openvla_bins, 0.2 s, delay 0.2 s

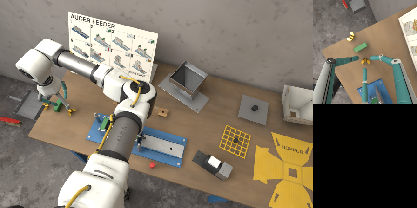R -415 -6 941, -9 40 91, 95 -25 20, 43, tips 0 -28 200, 24 14 200, -24 14 200. Base. Camera 933, 4 -46 -89

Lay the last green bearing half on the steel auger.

121 126 131 122 138 149 63 128 128 128 128 128 128 128 128 128 128 128 128
